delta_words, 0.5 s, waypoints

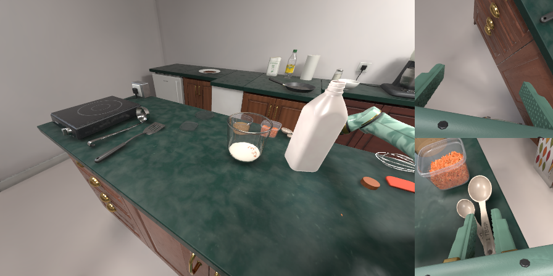R 426 359 562, -61 59 53, 65 0 76, 21. L -480 182 99, -20 84 50, 93 0 36, 102. Base. Head -19 34. Camera 436, 0 56 83, 100 0 0

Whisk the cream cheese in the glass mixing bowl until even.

R up 31 tipaway 0 L right 0 B500500500 E500500
